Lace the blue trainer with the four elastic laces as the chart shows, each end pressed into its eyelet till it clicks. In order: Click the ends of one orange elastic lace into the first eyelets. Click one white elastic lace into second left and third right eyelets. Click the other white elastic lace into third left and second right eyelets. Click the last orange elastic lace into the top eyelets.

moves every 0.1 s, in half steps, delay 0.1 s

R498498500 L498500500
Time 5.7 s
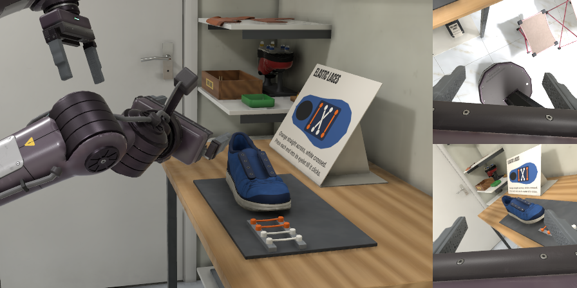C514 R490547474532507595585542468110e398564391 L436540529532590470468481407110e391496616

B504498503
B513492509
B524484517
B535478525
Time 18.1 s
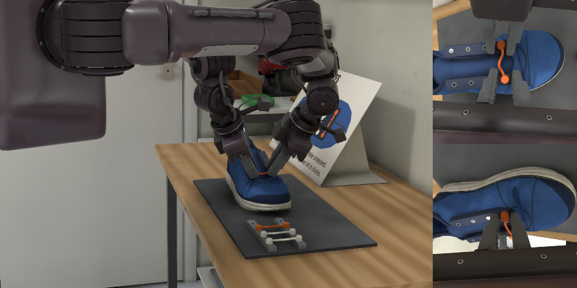C514 R531596564456585530504535406016e527512477 L522596561543584534504535407018e454500589

R496494498 L498494498
R498480492 L500480494
R501466480500502500508 L501466482498500500508
R503460456494504500500 L503460456494502500500
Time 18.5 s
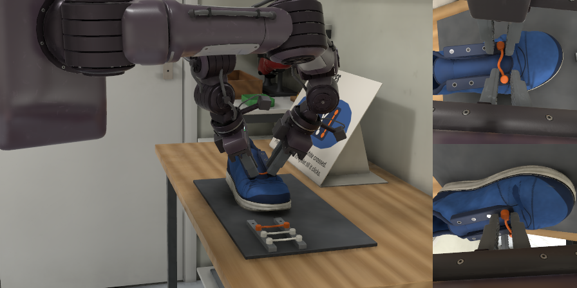C514 R531594563456585530504535406016e528511476 L523594561543584533504535407016e454499589

R504464432488504497500 L504464430490506497500
R507484410482506497500 L503482408482508497500
R508506394478510497500 L502504394476510497500
R508516388474512497500 L502516388474512497500e519524481
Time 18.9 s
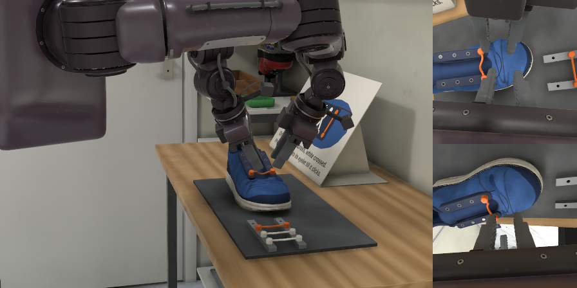C514 R533587550459588525501528404024e531505465 L523587546545586525500527404024e456497586

R508516388474510497500 L502516388474512495500e519524479
R506520394474510497500 L502520392476510495500
R505530404476510497500e502494468 L500528402478510497500
R504544432482506497500e501496490 L500544430482508497500
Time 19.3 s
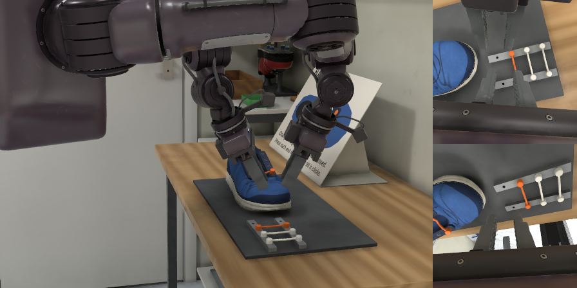C514 R535592525463592511492509401024e533504451 L524592522548587504493509401024e461503581

R500556460490502499500 L498556462488504497500
R499552484494502500500 L497550486
R498538496 L498536498
R496518500 L496518500
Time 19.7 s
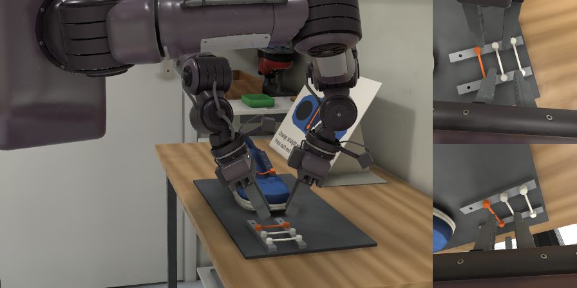C514 R536603515464593504489500401024e533506449 L525602511549587495489500401024e463511578

L496504500
hold
hold
hold
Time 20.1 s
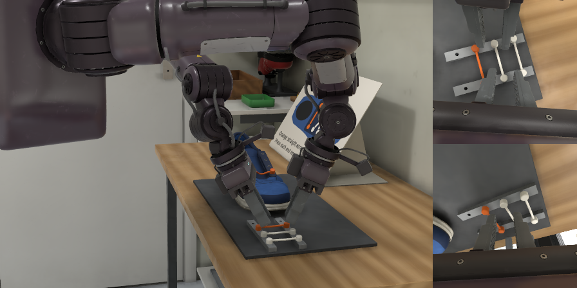C514 R536605514464593504489500401024e533507449 L525605511550587495489500401024e463513577

hold
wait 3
R498512500 L498512502
R498526500 L500526500500502500500
R498528500 L500530500
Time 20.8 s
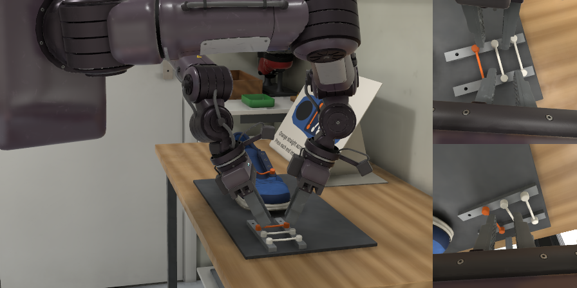C514 R536606514464593504489500401024e533507450 L525606511550587495489500401024e463513577

R498522500 L500522500500500498500
R498512500 L496512500
hold
R496498500
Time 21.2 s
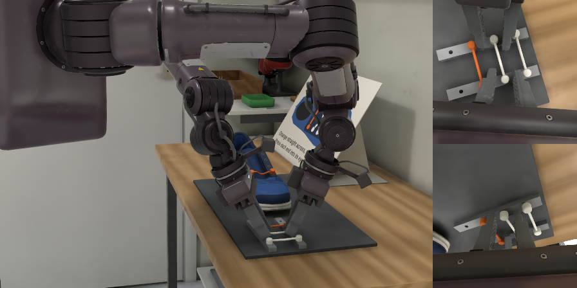C514 R536611514464593504489500401024e533510451 L525611511550586494488500401024e464516577

R496498500502500500476 L498498502500500500476
hold
L498498500
hold
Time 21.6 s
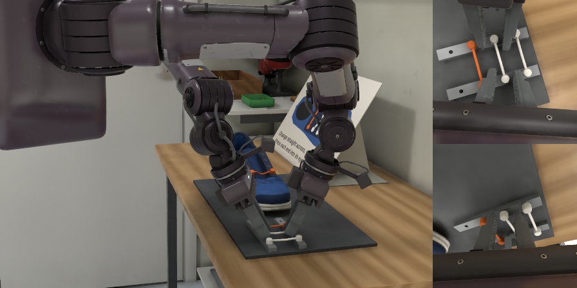C514 R536611514464593505489501401023e533510450 L525611511550587494488500401023e463516577

hold
hold
R498496500 L498496500
R498482500 L498482500
R498464502 L496464502
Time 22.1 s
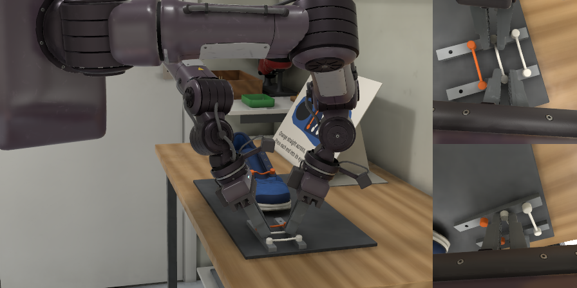C514 R536611514464593505489501401010e533510450 L525611511550587494488500401010e464516576

R496444504 L496444506
R493432510500498500500 L495432514502500500500
R494430530506496500500 L494430536508496502500
R491438552510494503500 L493436558512494503500
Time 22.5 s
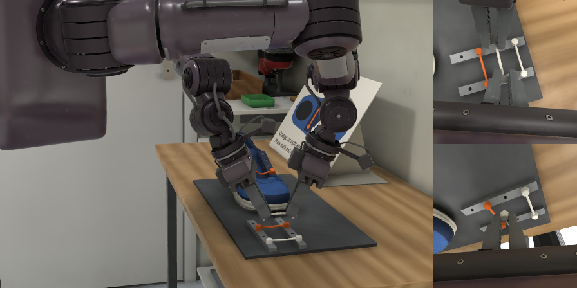C514 R536600515464593505489501401010e533505448 L525600512550586495488501401010e462510579

R490454572514494503500e496484540 L491450582514494503500e478454527
R487466587518492503500e495492548 L491464596518492503500
R487472591520492503500e493500552 L490470602520492503500
R487474589520492503500 L490470602520492503500
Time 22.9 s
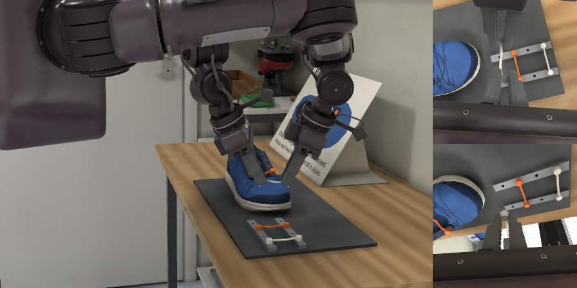C514 R535589530462592513494511401010e532501455 L524589529548587507493511401010e458500585

R487472587520492503500 L488470601518492503500
R487472587520492503500 L488470601520492503500
R487478587518494501500 L488472597520492503500
R487484581516494501500 L489480590516492503500
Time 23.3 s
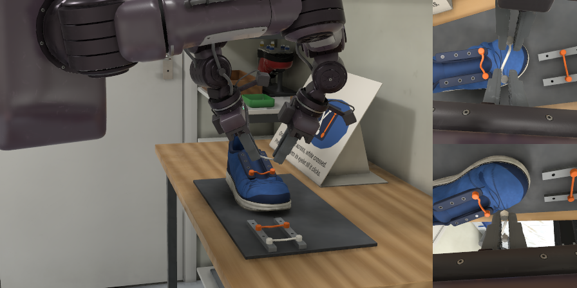C514 R533584550458588523500526403010e530502466 L522582552545586522499526403010e451494591

R490504564514494501500 L490500572512494503500
R491522546 L491522552508496500500
R495530526504500500500 L494530530
R495526514 L495526514502500500500
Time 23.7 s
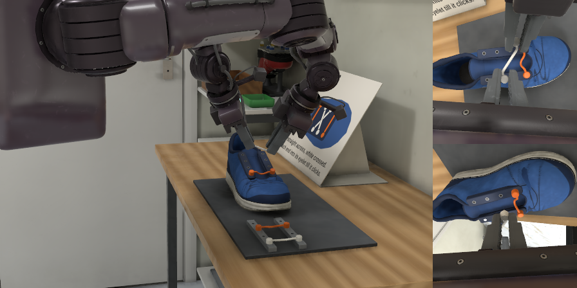C514 R531584566457585529504534406010e527505477 L520582568543584532502534406010e446493596

R496514504 L496512504
R498502498
R498498496
hold
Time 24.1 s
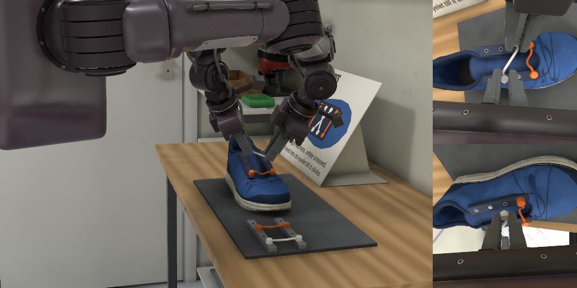C514 R530588568457585530503535407010e526508479 L520586570543584533502535406010e446495597

hold
hold
R498500496
L498498496
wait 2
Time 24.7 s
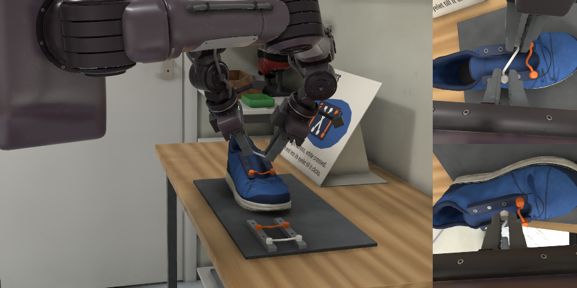C514 R530588567457585530503535407010e526508479 L520586570543584533502535406010e446495597

hold
R496510502 L498512504500498500500
R494520506 L497522510
R494520506 L498518508e502506500
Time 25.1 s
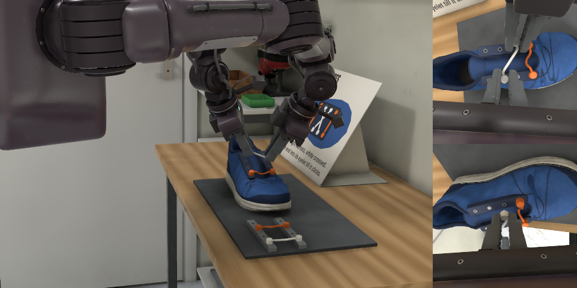C514 R530589568457585531503535407010e526508479 L520587570542584533503535406010e446496597

R494512504500500500500 L498512506
R496512502 L496510502
R496516504 L496514504
R496520504 L496520508
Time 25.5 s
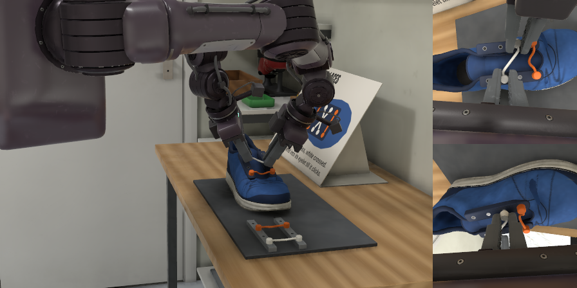C514 R530592569456585531503536407010e525510481 L520590572543584533503535407010e446496597

R496526506 L496526508
L496524508
R496520504
hold
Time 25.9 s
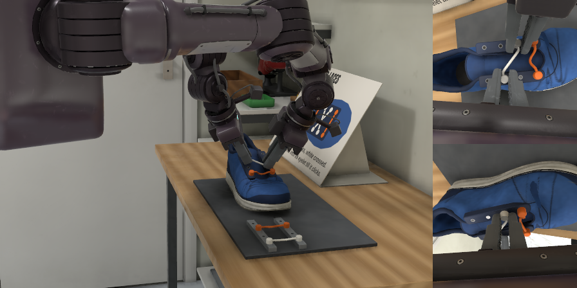C514 R530594569456584531503536407010e524511483 L520591572544583534504536407010e446498597

hold
R496508500 L498508502
R496498496498500500510 L498498498498500504510
R496496496498500500506 L498496498498500502506
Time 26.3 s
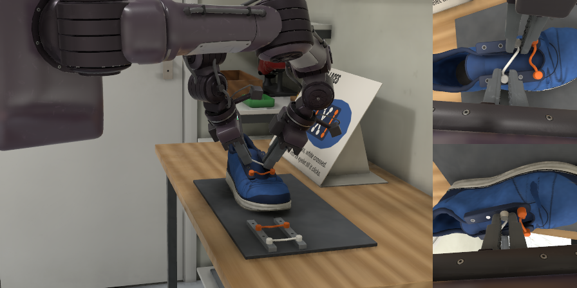C514 R530594569456584531503536407010e524511483 L520591572543584534503536407010e446498597

hold
hold
hold
hold
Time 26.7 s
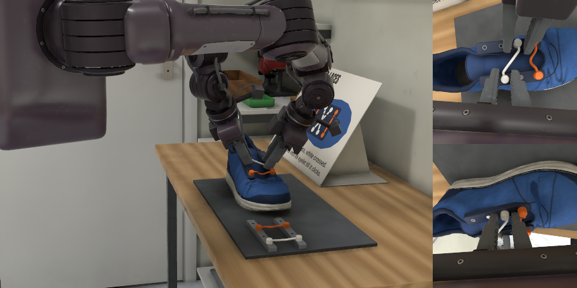C514 R530593570456585530503535406016e525511482 L520591572542584533503535406016e446497597

R498496496 L498496498
R498482492 L500484492
R501468482500500500508 L503468482500500500508
R504460462496502500500 L504460460498502500500
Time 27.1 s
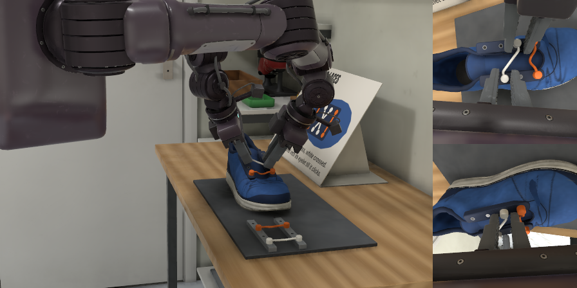C514 R530592569456585530503535406016e525510481 L520590572543584533503535406016e446497597

R507460440494504500500 L506462436494502500500
R509480420490504497500 L507482414488504497500
R511502406484506497500 L510504398486506497500
R511514404482508499500 L510516392484508497500
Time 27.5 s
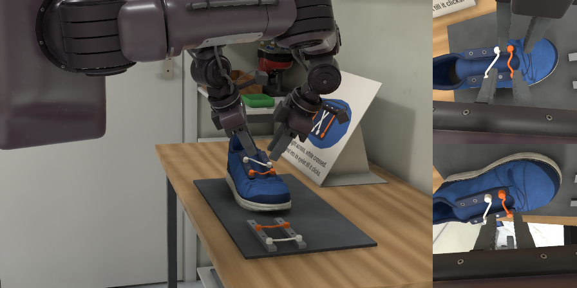C514 R532585557458587527501531405024e530505469 L521583559544585528502530405024e449494593

R511516404482508499500 L510518394482508497500e534518466
R509514404482506497500 L508518394482508497500
R509512404482506497500e505486454 L508516394484508497500
R509514404482506497500 L506516394482508497500
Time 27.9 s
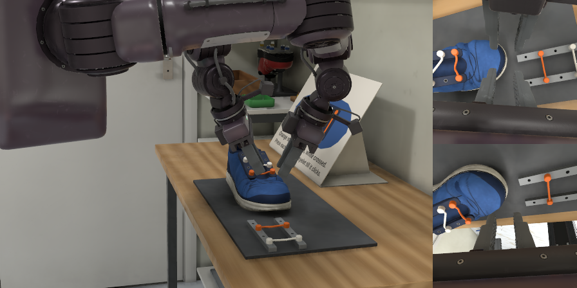C514 R534588536461590518496518402024e532503456 L524587535547587514496518402024e457498585

R509514406482506497500 L508516396482508495500
R509522410484506497500 L508524402484506495500
R509532420486506497500 L505532412486506497500
R505544444490504499500 L504546438490506497500
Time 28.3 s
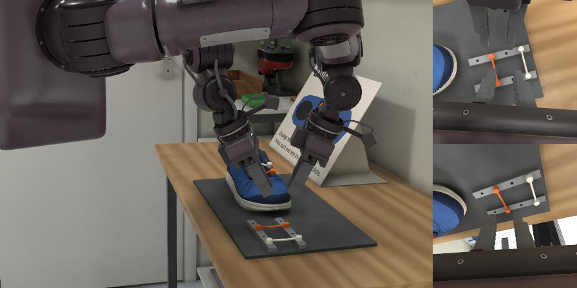C514 R537592515464593508491506401024e533501444 L526592512549587501491505401024e464505575

R500554470494502500500 L500554468494504498500
R499548490 L497548488
R496534498 L498534500498500500500
R496516500 L496516500
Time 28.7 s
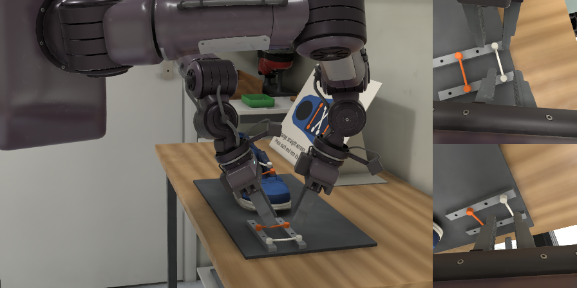C514 R538603506464593505489501401024e533506442 L527603503550587495489501401024e467513570

hold
hold
hold
R498498500498500500500
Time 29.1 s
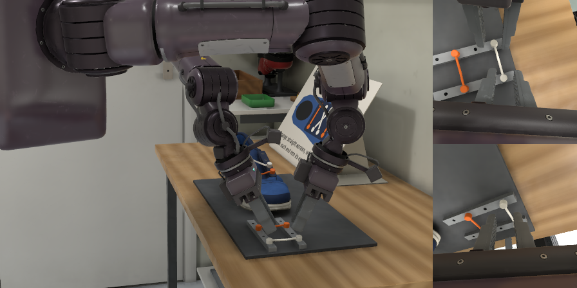C514 R538605506464593505489501401024e533507442 L526605502550587494489500401024e467514570

hold
R498498502 L498498502
L498498502
hold
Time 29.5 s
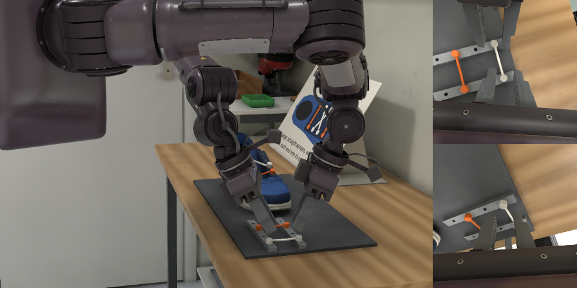C514 R538605506464593504489500401024e533507443 L527605503550587494489500401024e467514570

L496498502
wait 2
R498512500 L500512500
R498524500500502498500 L500526500
R496528500 L498528500
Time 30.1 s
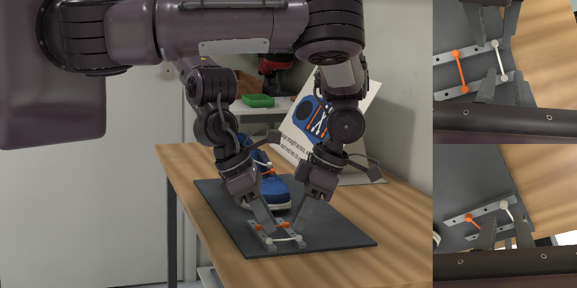C514 R538606506464593504489500401024e533508443 L527606503550587494489500401024e467514570

R496522500 L498524500
R498512502 L498512500
hold
R496498500
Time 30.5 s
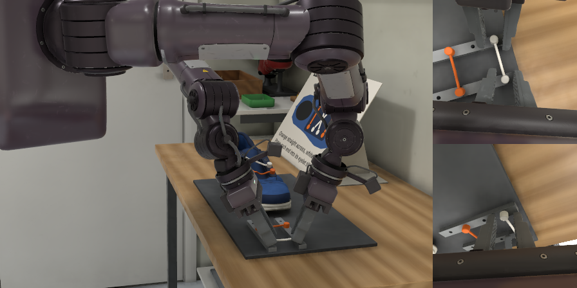C514 R538611506465593504488500401024e533510444 L527611503550587495489500401024e467517569

R496498500500500500476 L496500502500500500476
R498498500
hold
L498498500
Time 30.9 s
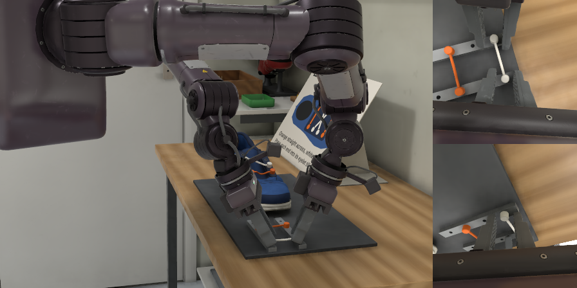C514 R538611506465593504488500401024e533510444 L527611503550587495489500401024e467517569

hold
hold
R496496500 L498496502
R496482500e500490502 L498482500
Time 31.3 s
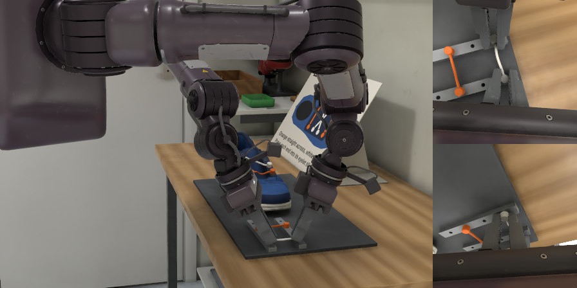C514 R538611506465593504488500401010e533510444 L527611503549587494489500401010e467517569

R498466502e500478502 L498466500
R498446504 L496446504
R495432510502498500500 L495432512502498500500e497458510
R492430532506498500500 L494432530506496500500
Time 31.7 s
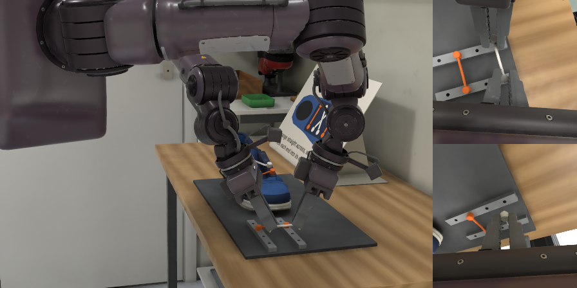C514 R538602507465594504488500401010e533506443 L527602503550587495489500401010e466514571

R489438555510496503500 L493440550508496500500
R486454575512494503500 L492456570512496503500
R485464593514494503500 L491468586514494503500
R482472597516494503500 L491476592516492503500
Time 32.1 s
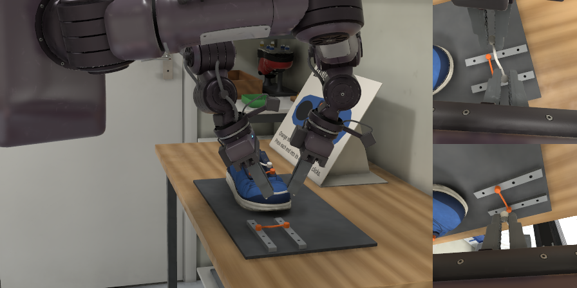C514 R536590520463592511492508401010e533501446 L526591516549587503492508401010e464504576

R482474597516492503500 L489478592518492503500
R484474597516492503500 L489478588518492503500
R484474597518494501500 L489478588516492503500
R483472595518494501500 L489478590516492503500
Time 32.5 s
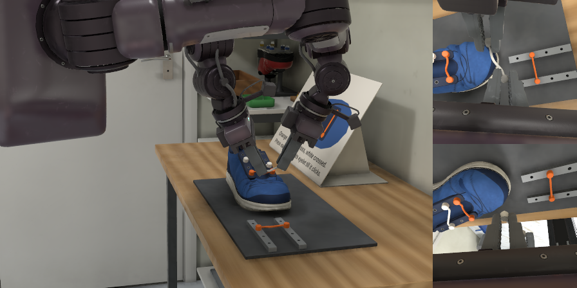C514 R534585543460590519497520402010e532501460 L524586536546587516497520402010e459499583

R483474595516494503500 L491478590516494503500e473476524
R483478591516494503500 L489482586516494503500
R485486585514494501500 L489488580514494501500
R488504565510496501500 L490506562510496501500
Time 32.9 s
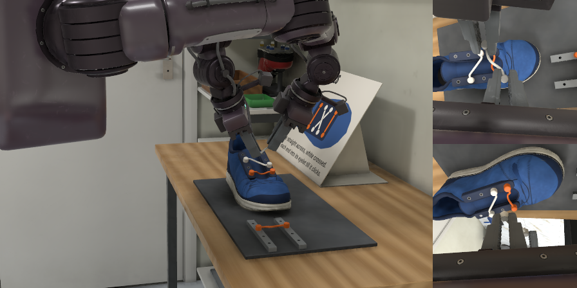C514 R531580563457586528502532405010e528503474 L522582556544585529502531405010e453494589

R489524545506498500500 L492526544506496500500
R493530526 L495530526504498500500
R495526512 L495524514
R496514502 L498512504
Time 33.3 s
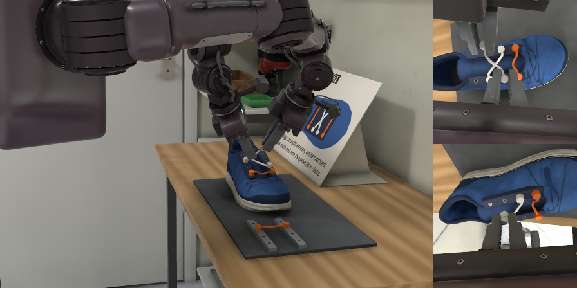C514 R529585573456585530503535406010e523506484 L521587565543584533503535406010e450495592

hold
hold
hold
hold
hold
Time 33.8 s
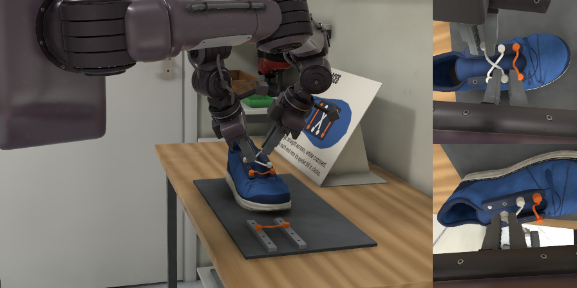C514 R529586573457585530503535406010e523508485 L521588565543584533504535406010e450496593

L498500496
hold
hold
L498498498
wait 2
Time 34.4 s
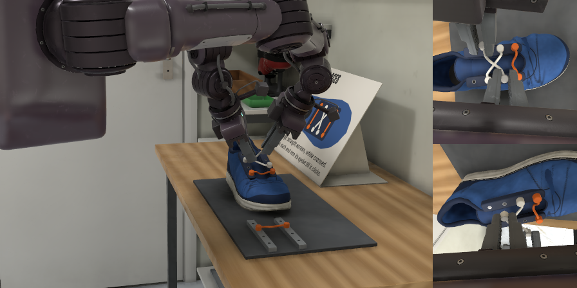C514 R529586573457585530503535406010e523508485 L521588564543584533503535406010e450496592

R496510502502500500500 L496508504
R494520504 L496518508
R494520504 L498518508
R498512504 L498512504
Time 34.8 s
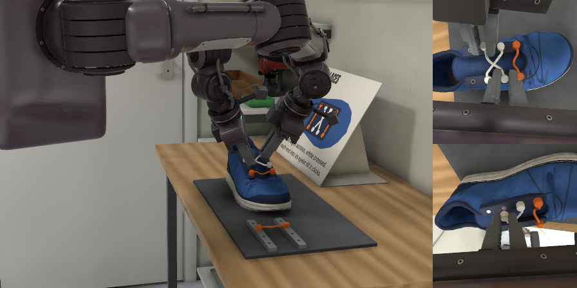C514 R529589574456584531503536407010e523509486 L521591566542584533503535407010e450497593

R496510502 L496510502
R496514504 L496514504
R496520506 L496520506
R496524508 L496524508
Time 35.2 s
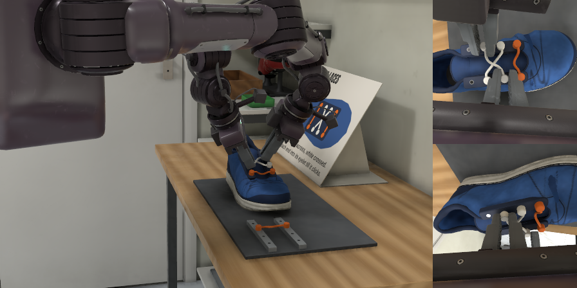C514 R529591575456584531503536407010e522510488 L521592566544583534504536407010e450499594

R496522506 L496522508
hold
L496516504498500504500
hold
R496516504
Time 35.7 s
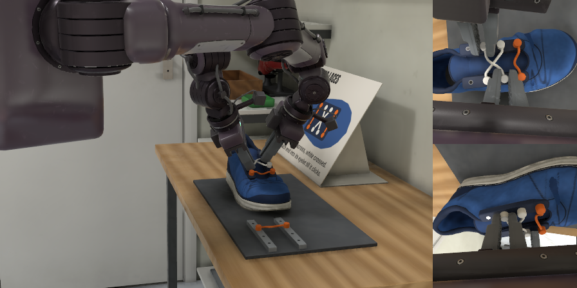C514 R528591575456584532503536407010e521512489 L521593567544583534504536407010e450500594

R496506500 L498508502
R498498498498500498510 L498500498498500504510
R496496498498500498506 L498498498500500502506
R496496498 L496498498500500500500
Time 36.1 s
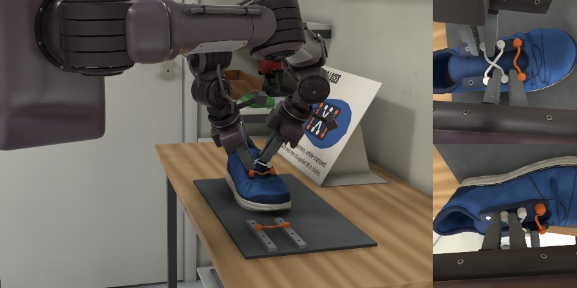C514 R529591575456585531503535406010e521511488 L521593567542584533503535406010e450499594

R496496496502500500500
hold
R496498496
R496496496 L498494498
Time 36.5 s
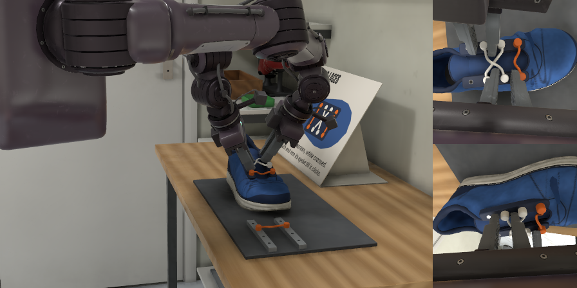C514 R529591575456584531503536407016e522511487 L521593567542584533503535406016e450499594

R498484492 L500482492
R501470482498500500508 L501468484500500500508
R502462462496502500500 L502460466496502500500
R505464444492504500500e522468459 L505462446492504498500
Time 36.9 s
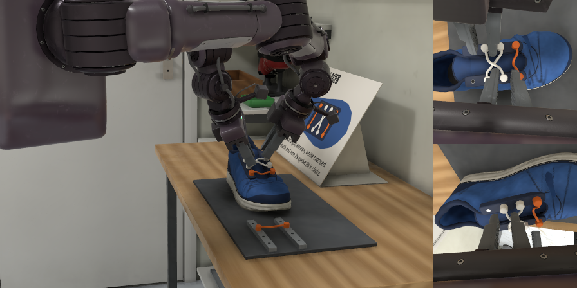C514 R529587573457585530503535406016e523509485 L521589564543585532503534406016e450497593

R507486420486506497500 L504482428488506497500e513494485
R507508404480506497500 L503504414482508497500e515508487
R510520398478508497500 L501514408478510497500e515518489
R510524398478510497500 L499518410478508497500e515528491
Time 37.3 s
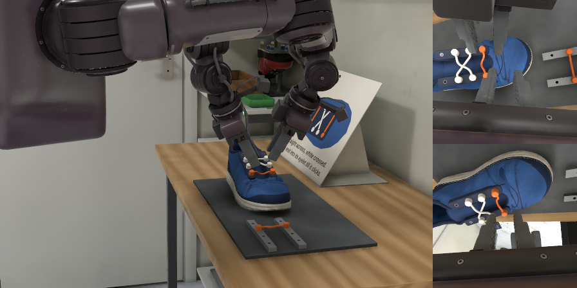C514 R531585555460589522499524403024e528503472 L522586547546587520498524403024e453496590

R508522398478508497500 L499518410478508495500e515532491
R508522402478508497500 L501518412478510495500e515528489
R505530410480508497500 L499526418480510497500
R504540422482506499500 L498536430484508497500
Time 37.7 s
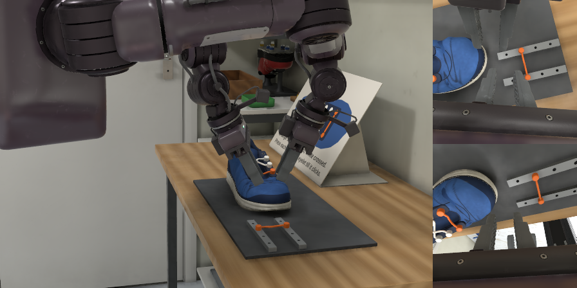C514 R533591533463592511492508401024e532502460 L523591528549587503492508401024e456502587

R503552446486504499500 L499548454488504497500
R500556472 L499554476492502498500
R499546490498502498500 L498544492
R496530498 L496530498
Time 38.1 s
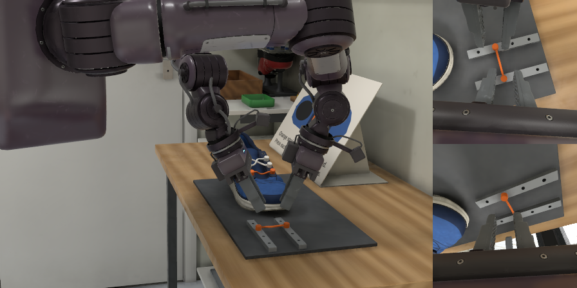C514 R534602522464593504489500401024e533506455 L523602519550587495489500401024e459510585

R496514500 L496514500
hold
hold
R498498500
hold
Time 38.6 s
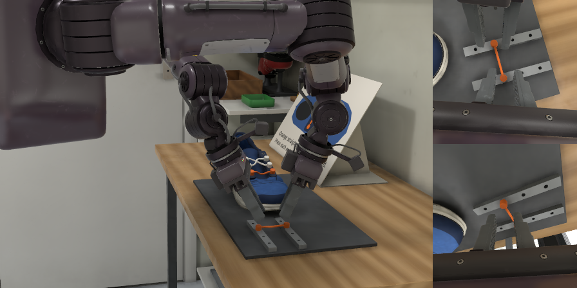C514 R534605522465593504489500401024e533508456 L523605519550586495489500401024e459513584

hold
R496498502
L496498502
R496498502
L498498502
hold
